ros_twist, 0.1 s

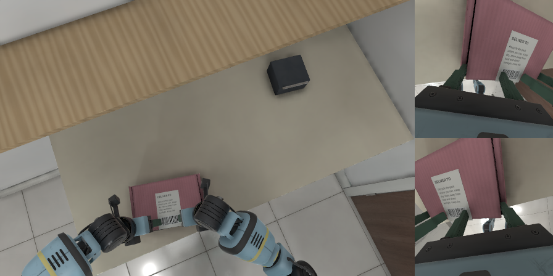R 535 -73 105, 1 27 -96, 0 -96 -27, 73. L 534 77 105, 0 -27 -96, 1 -96 27, 73. Base. Camera 538 -111 1069, 24 -5 -97, -19 -98 1

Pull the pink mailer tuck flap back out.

right_twist: {linear: {x: 0.006, y: 0.001, z: 0.043}, angular: {x: -0.01, y: 0.12, z: 0.02}}
right_gripper: {position: 0.071}
left_twist: {linear: {x: 0.004, y: 0.002, z: 0.043}, angular: {x: -0.04, y: 0.13, z: -0.05}}
left_gripper: {position: 0.072}
cmd_vel: {linear: {x: 0.000, y: 0.000}, angular: {z: 0.00}}
